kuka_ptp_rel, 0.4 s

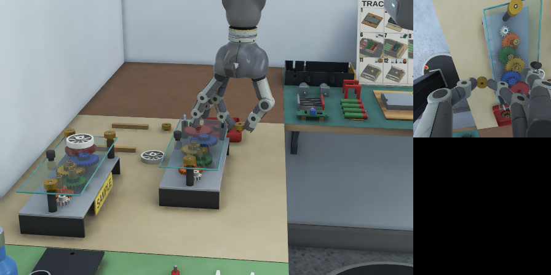R joints -34 45 -9 116 13 24 17, 481 206 142, 0 0 -100, 97 -24 0, 20, tips 0 -23 176, 30 94 176, 0 20 178, -30 95 177. Torso joints 900. Base. Camera 400 1452 603, 11 -92 -37, -99 -13 1

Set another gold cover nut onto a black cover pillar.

PTP_REL {A1 14.85, A2 -0.93, A3 9.45, A4 0.25, A5 -19.29, A6 -0.69, A7 -34.27}
GRIP(5.3)
